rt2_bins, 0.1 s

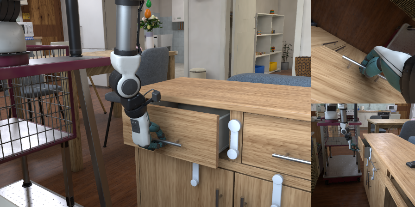R 655 184 616, 8 88 -47, -4 -46 -88, 0, tips 15 45 122, 22 53 125, 5 49 124, -13 54 121. Camera 1197 -534 944, -60 76 -23, 79 61 -3

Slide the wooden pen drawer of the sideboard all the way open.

0 127 112 128 128 128 128 255 128 128 128 128 128 128 128 128 128 128 128 128
